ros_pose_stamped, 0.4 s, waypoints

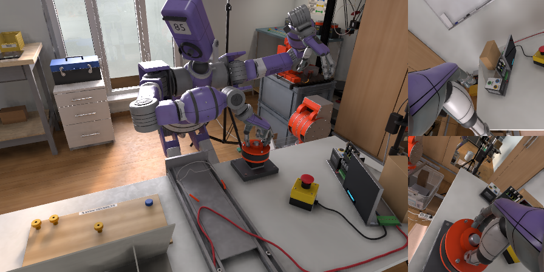R 449 84 123, 1 -1 -100, 27 96 0, 46, tips 14 15 125, 24 76 125, 7 77 125, -10 43 56. L 380 372 335, 0 0 -100, -94 -34 0, 96, tips 15 12 123, 21 -106 124, 4 -106 125, -13 -107 122. Base. Camera 1212 -469 688, -79 35 -50, 41 91 -1
right_pose: {position: {x: 0.4485, y: 0.0840, z: 0.1229}, orientation: {x: 0.139, y: 0.990, z: -0.003, w: 0.005}}
right_gripper: {position: 0.0458}
right_thumb: {thumb_x: 0.0144, thumb_y: 0.0153, thumb_z: 0.1247}
right_index: {index_x: 0.0241, index_y: 0.0756, index_z: 0.1250}
right_middle: {middle_x: 0.0067, middle_y: 0.0765, middle_z: 0.1252}
right_ring: {ring_x: -0.0100, ring_y: 0.0428, ring_z: 0.0558}
left_pose: {position: {x: 0.3797, y: 0.3720, z: 0.3348}, orientation: {x: 0.818, y: -0.575, z: -0.001, w: 0.001}}
left_gripper: {position: 0.0960}
left_thumb: {thumb_x: 0.0151, thumb_y: 0.0120, thumb_z: 0.1231}
left_index: {index_x: 0.0211, index_y: -0.1057, index_z: 0.1242}
left_middle: {middle_x: 0.0040, middle_y: -0.1062, middle_z: 0.1253}
left_ring: {ring_x: -0.0125, ring_y: -0.1069, ring_z: 0.1216}
base: {forward: 0.0000, left: 0.0000, turn_left: 0.000}

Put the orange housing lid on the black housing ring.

right_pose: {position: {x: 0.4486, y: 0.0838, z: 0.1226}, orientation: {x: 0.138, y: 0.990, z: -0.002, w: 0.005}}
right_gripper: {position: 0.0504}
right_thumb: {thumb_x: 0.0146, thumb_y: 0.0124, thumb_z: 0.1245}
right_index: {index_x: 0.0239, index_y: 0.0780, index_z: 0.1254}
right_middle: {middle_x: 0.0068, middle_y: 0.0792, middle_z: 0.1254}
right_ring: {ring_x: -0.0099, ring_y: 0.0424, ring_z: 0.0560}
left_pose: {position: {x: 0.3796, y: 0.3719, z: 0.3349}, orientation: {x: 0.818, y: -0.575, z: 0.000, w: 0.001}}
base: {forward: -0.0001, left: 0.0002, turn_left: 0.000}
